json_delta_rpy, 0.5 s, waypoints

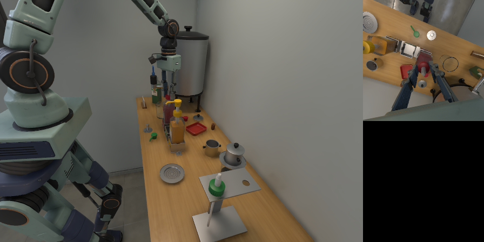R 428 272 202, 1 1 -100, -69 72 0, 35. Base. Camera 380 -491 510, 13 85 -52, 99 -13 4

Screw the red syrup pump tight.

{"arm": {"position": {"x": 0.6, "y": -0.3, "z": 0.6}, "rotation": {"roll": 0.2, "pitch": 0.5, "yaw": -55.3}, "grip": 0.19}, "base": {"forward": 0.4, "left": -0.2, "turn_left": 0.0}}
